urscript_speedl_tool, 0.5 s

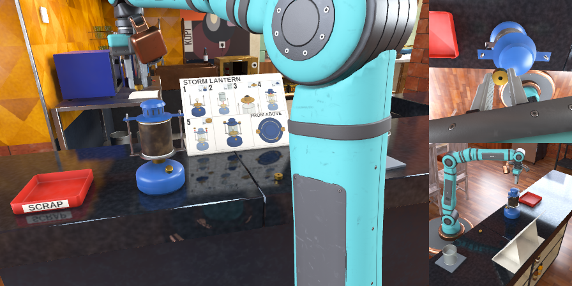R -205 114 744, 0 100 -1, 90 0 44, 23. Camera 1224, -1 36 93, 100 3 0

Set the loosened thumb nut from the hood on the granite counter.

speedl(in_tool([-0.082, 0.198, 0.083, 0.00, 0.01, 0.41]), a=5)
rq_move(255)
